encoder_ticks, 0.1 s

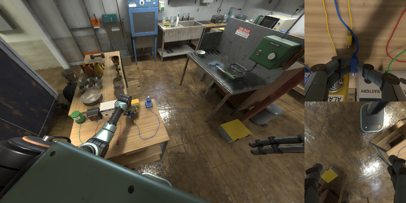R joints 13 120 139 -60 77 132, 314 -327 489, 0 0 -100, 0 100 0, 126, tips 0 -75 146, 12 74 147, -12 74 147. L joints 11 14 85 10 -90 -59, 508 344 93, 12 7 -99, -53 85 -1, 9, tips 0 10 143, 12 -16 146, -12 -16 146. Torso joints 927. Base. Camera 126 23 824, 61 20 -77, 31 -95 0
2194,3413,3629,1366,2926,3551,126,0,-75,146,12,74,147,-12,74,147,2179,2207,3017,2162,1028,1374,9,0,10,143,12,-16,146,-12,-16,146,927,0,0,2048

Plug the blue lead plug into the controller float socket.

2193,3414,3629,1366,2925,3551,126,0,-75,146,12,74,147,-12,74,147,2133,2296,3044,2250,1042,1396,0,0,-27,115,12,20,126,-12,19,126,927,0,0,2048
